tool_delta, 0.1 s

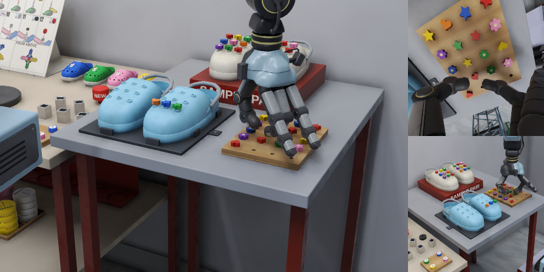R 126 505 1186, 0 100 0, 56 0 -83, 24, tips 0 -25 158, 30 122 159, 0 22 160, -30 122 159. Camera 1386, 1 40 92, 100 -1 0

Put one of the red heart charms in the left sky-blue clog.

R500500505500500500501t500500500i500503498m500500500r500504496
